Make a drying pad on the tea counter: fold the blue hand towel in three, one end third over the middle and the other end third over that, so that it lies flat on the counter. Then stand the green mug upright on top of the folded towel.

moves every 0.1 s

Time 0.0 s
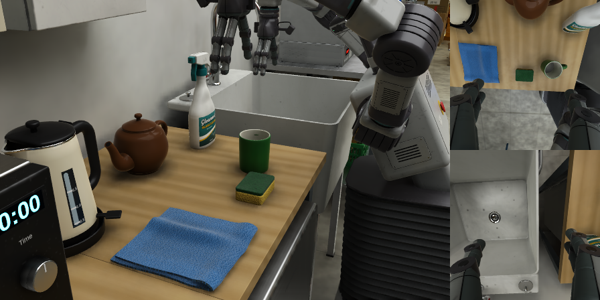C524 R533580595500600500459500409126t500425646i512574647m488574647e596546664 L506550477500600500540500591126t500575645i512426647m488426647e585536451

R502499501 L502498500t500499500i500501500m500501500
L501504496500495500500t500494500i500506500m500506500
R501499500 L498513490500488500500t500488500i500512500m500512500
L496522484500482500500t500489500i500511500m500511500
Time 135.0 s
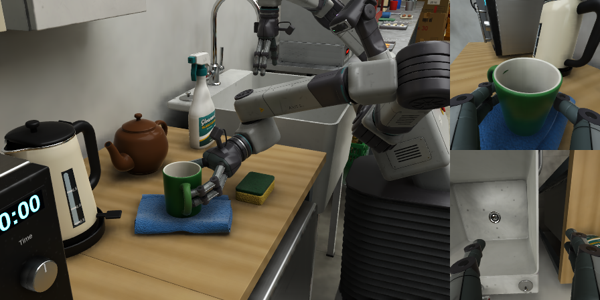C524 R533580595500600500460500409126t500425646i512574647m488574647e596546664 L479612448428530437435502576072t500546645i512458646m488457646e591549438

Lt500501500i500499500m500499500
Lt500501500i500498500m500498500
Lt500505500i500494500m500495500
Lt500511500i500488500m500489500
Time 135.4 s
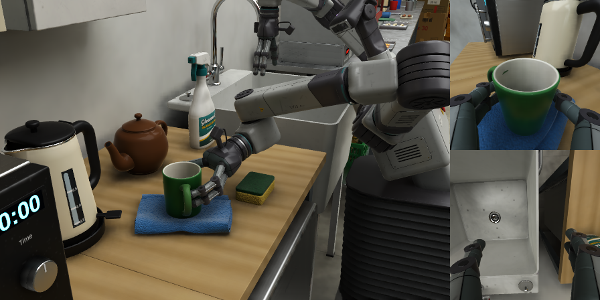C524 R533580595500600500460500409126t500425646i512574647m488574647e596546664 L479611448428530437435502576077t500549645i512455646m488454647e591549438

Lt500514500i500484500m500485500
Lt500511500i500486500m500487500
Li500492500
hold
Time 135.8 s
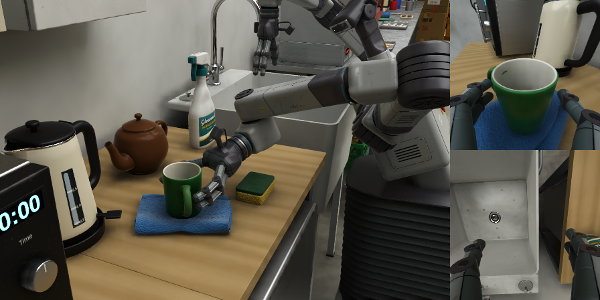C524 R533580595500600500460500409126t500425646i512574647m488574647e596546664 L479611448428530437435502576107t500563645i512438647m488439647e591549438

hold
hold
hold
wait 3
L507495505
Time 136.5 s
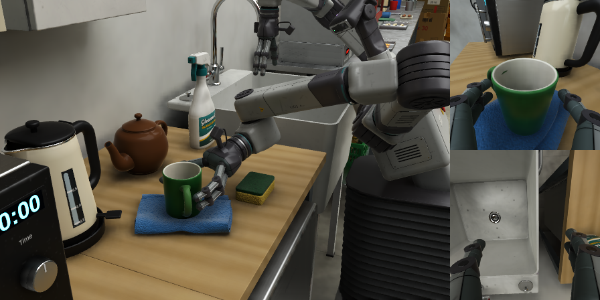C524 R533580595500600500460500409126t500425646i512574647m488574647e596546664 L479611448428530437435502576108t500563645i512438647m488438647e591549438

L513492510
L518488514
L521486517
L522479518e511501499
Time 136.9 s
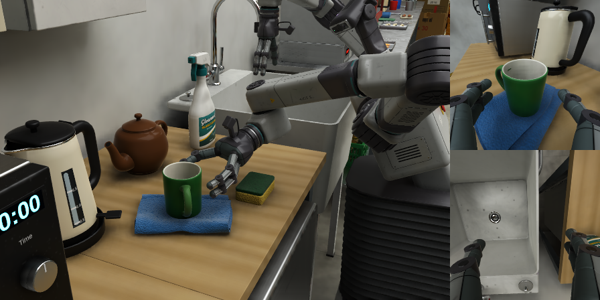C524 R533580595500600500460500409126t500425646i512574647m488574647e596546664 L487607455428530437435502576108t500563645i512438647m488438647e596547439

L521471517e514510493
L517461513e513518488
L513456510e510518488
L510457508e507509494
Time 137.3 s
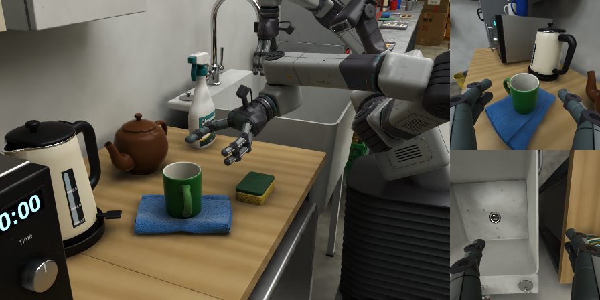C524 R533580594500600500460500409126t500425646i512574647m488574647e596546664 L493590460428530437435502576108t500563645i512438647m488438647e604553435

L508464506e500509495
L506472505e494513492
L505479503e493509494
L503488501
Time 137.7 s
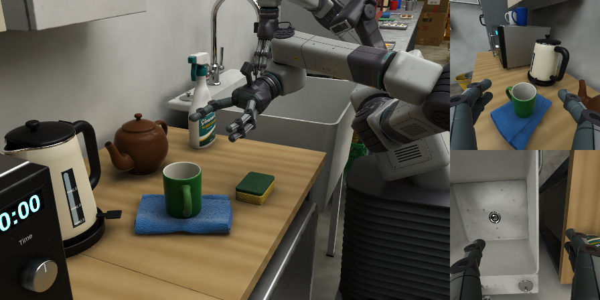C524 R533580595500600500460500409126t500425646i512574647m488574647e596546664 L495580462428530437435502576108t500563645i512438647m488438647e605558433

hold
hold
hold
hold
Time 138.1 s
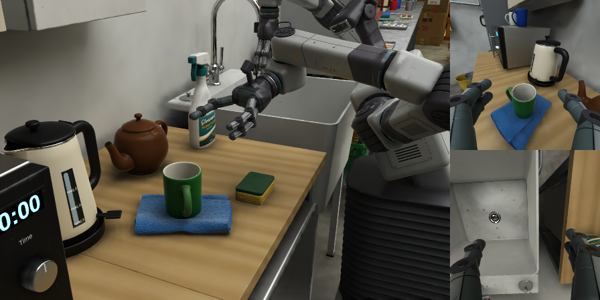C524 R533580595500600500460500409126t500425646i512574647m488574647e596546664 L495580462428530437435502576108t500563645i512438647m488438647e605557433

hold
hold
hold
hold
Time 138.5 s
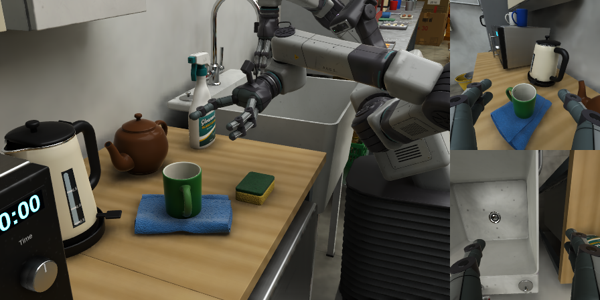C524 R533580595500600500460500409126t500425646i512574647m488574647e596546664 L495580462428530437435502576108t500563645i512438647m488438647e605557433

done
